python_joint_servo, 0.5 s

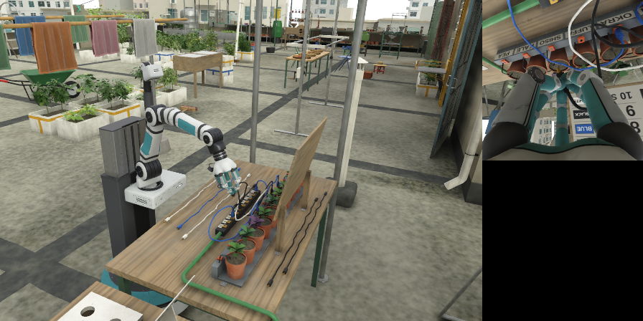R joints 18 13 83 3 56 -37, 674 -187 231, 45 -11 -88, 86 33 40, 6, tips 0 -6 138, 9 -4 145, 12 5 142, -10 11 141, -10 -3 145. Torso joints 480. Base. Camera 1269 -1428 983, -38 83 -40, 91 42 3
arm.servo_j([0.312, 0.229, 1.457, 0.048, 0.973, -0.637])
arm.gripper.move(0.006)
arm.move_thumb(0.000, -0.006, 0.138)
arm.move_index(0.009, -0.004, 0.145)
arm.move_middle(0.012, 0.005, 0.142)
arm.move_ring(-0.010, 0.011, 0.141)
arm.move_little(-0.010, -0.003, 0.145)
torso.move(0.480)
base.move(0.000, 0.000, 0.000)

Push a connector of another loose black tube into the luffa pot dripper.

arm.servo_j([0.197, 0.244, 1.637, -0.064, 0.571, 0.012])
arm.gripper.move(0.028)
arm.move_thumb(0.000, 0.014, 0.121)
arm.move_index(-0.033, 0.011, 0.094)
arm.move_middle(-0.016, -0.023, 0.100)
arm.move_ring(0.014, -0.020, 0.105)
arm.move_little(0.034, 0.011, 0.092)
